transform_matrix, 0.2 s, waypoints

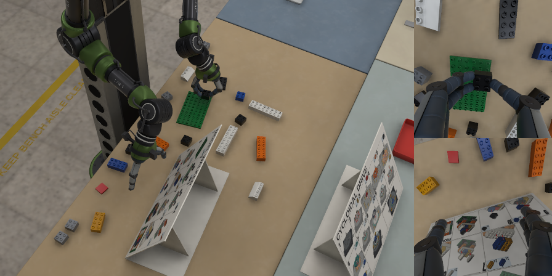R 311 -326 160, 0 0 -100, -1 100 0, 126, tips 0 -75 146, 12 74 147, -12 74 147. L 232 114 60, -3 -1 -100, 94 34 -3, 25, tips 0 20 144, 12 -22 146, -12 -22 146. Base. Camera 941 -926 1536, -32 48 -82, 81 58 2
right matrix: -1.000 -0.015 -0.002 0.311 -0.015 1.000 0.004 -0.326 0.001 0.004 -1.000 0.160; gripper: 0.126; thumb: 0.000 -0.075 0.146; index: 0.012 0.074 0.147; middle: -0.012 0.074 0.147
left matrix: -0.340 0.940 -0.027 0.232 0.941 0.340 -0.007 0.114 0.003 -0.028 -1.000 0.060; gripper: 0.025; thumb: 0.000 0.020 0.144; index: 0.012 -0.022 0.146; middle: -0.012 -0.022 0.146
base: 0.000 0.000 0.000

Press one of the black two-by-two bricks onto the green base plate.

right matrix: -1.000 -0.015 -0.001 0.312 -0.015 1.000 0.003 -0.326 0.001 0.003 -1.000 0.160
left matrix: -0.337 0.941 -0.025 0.232 0.941 0.337 -0.012 0.113 -0.003 -0.027 -1.000 0.054; gripper: 0.010; thumb: 0.000 -0.008 0.131; index: 0.012 0.005 0.135; middle: -0.012 0.005 0.135
